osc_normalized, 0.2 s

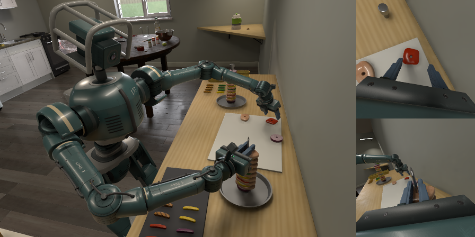R 546 169 204, 16 99 -1, 99 -16 0, 14. L 486 661 73, 16 46 -87, 94 -33 0, 66. Base. Camera 764 -464 704, -56 67 -50, 80 60 -9

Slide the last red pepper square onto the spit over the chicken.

[0.000, 0.000, 0.000, 0.000, 0.000, 0.000, 0.74, -0.024, 0.147, -0.096, 0.012, 0.001, 0.120, -0.20, 0.000, 0.000, 0.000]
